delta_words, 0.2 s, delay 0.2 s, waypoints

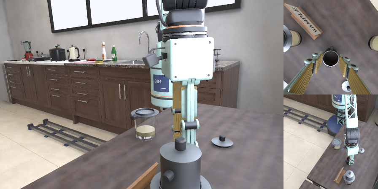R 89 229 424, 0 100 0, -5 0 100, 57. Camera 288, -1 23 97, 100 4 0

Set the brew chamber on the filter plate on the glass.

R left 10 up 30 away 10 tipaway 0 close 6
